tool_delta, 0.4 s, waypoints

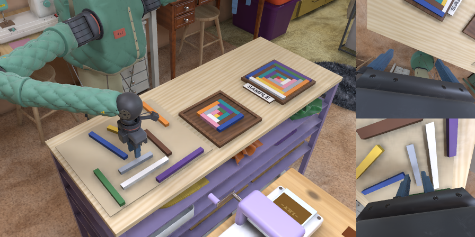R -153 904 824, 0 100 0, 62 0 -78, 29. L 293 692 1531, 0 100 0, -64 0 -77, 110. Camera 983, 0 67 74, 100 0 0

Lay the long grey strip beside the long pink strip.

R500500549 L500500500
